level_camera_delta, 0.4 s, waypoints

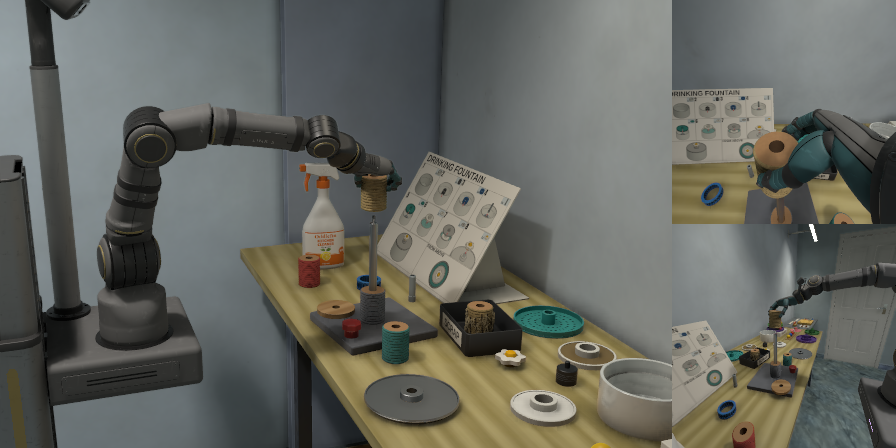R 84 396 1631, 2 71 71, 100 0 -3, 47, tips 14 5 105, 19 64 105, 4 65 105. Base. Camera 722, 0 28 96, 100 0 0

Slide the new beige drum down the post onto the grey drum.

R501539501497500500485t500522498i499487497m500492498 B500500500
